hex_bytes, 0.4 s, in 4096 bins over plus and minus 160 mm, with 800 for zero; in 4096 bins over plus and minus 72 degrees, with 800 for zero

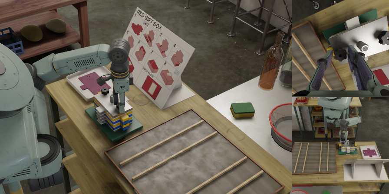R -69 995 1125, 0 100 0, -25 0 97, 41. Base. Camera 1126, 2 65 76, 100 -3 0

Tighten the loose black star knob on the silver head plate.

80B7FE7F7800801483A8D800800800
